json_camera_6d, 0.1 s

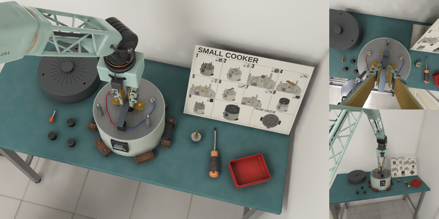R -127 -37 1310, 0 43 90, 97 21 -10, 21. Base. Camera 2141, 0 -44 -90
{"arm": {"position": [-0.127, -0.037, 1.310], "rotation": [0.235, -0.875, 0.423, 0.972, 0.214, -0.098], "gripper": 0.021}, "base": [0.000, 0.000, 0.000]}

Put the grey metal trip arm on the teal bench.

{"arm": {"position": [-0.127, -0.046, 1.292], "rotation": [0.236, -0.875, 0.423, 0.972, 0.214, -0.098], "gripper": 0.000}, "base": [0.000, 0.000, 0.000]}
